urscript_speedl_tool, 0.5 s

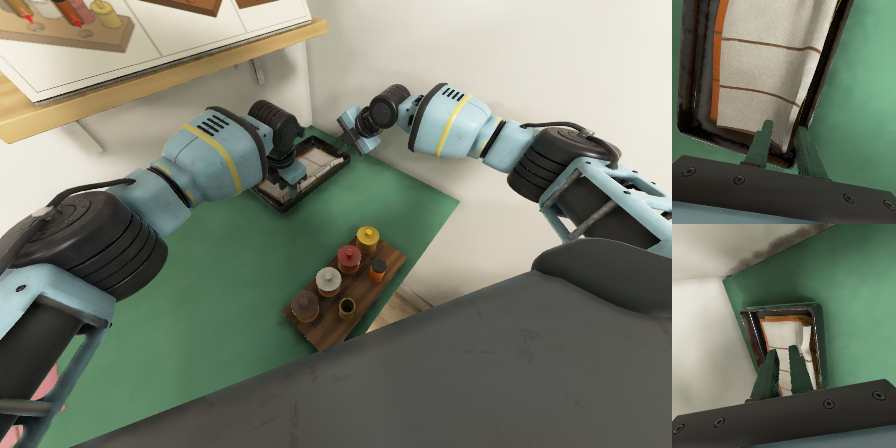R 10 401 569, -51 76 41, 58 65 -49, 14. L -130 438 430, -6 98 17, 76 16 -63, 29. Base. Head -19 54. Camera 483, 0 81 58, 100 0 0

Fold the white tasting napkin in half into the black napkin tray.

speedl(in_tool([0.000, 0.000, 0.000, 0.00, 0.00, 0.00]), a=5) # right
rq_move(222) # right
speedl(in_tool([-0.001, 0.003, -0.005, 0.00, 0.00, 0.00]), a=5) # left
rq_move(188) # left
set_base([0.000, 0.000, 0.000])
set_head([0.00, 0.00])
